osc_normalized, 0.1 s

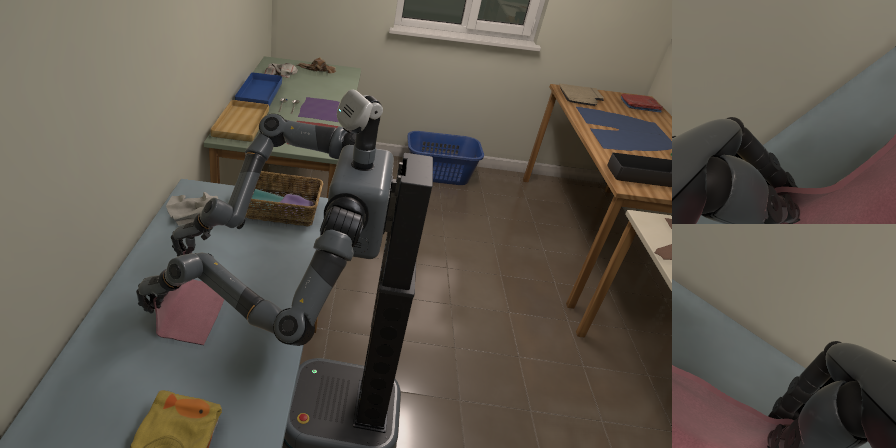R 606 57 922, 6 5 -100, 100 -2 6, 0, tips 15 37 124, 24 50 125, 6 50 125, -13 48 121. L 601 290 918, 6 -7 -100, -100 1 -6, 0, tips 16 -40 125, 24 -53 126, 6 -53 125, -13 -48 121. Base. Camera -18 1423 2098, 7 -82 -57, -98 -15 9

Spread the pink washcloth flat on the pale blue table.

[-0.059, 0.000, 0.002, -0.012, -0.092, 0.001, 1.00, 0.000, 0.000, 0.000, 0.000, 0.000, 0.000, 0.000, 0.000, 0.000, 0.000, 0.000, 0.000, -0.066, 0.006, 0.002, 0.004, -0.081, 0.014, 1.00, 0.000, 0.000, 0.000, 0.000, 0.000, 0.000, 0.000, 0.000, 0.000, 0.000, 0.000, 0.000, 0.000, 0.000, 0.000]
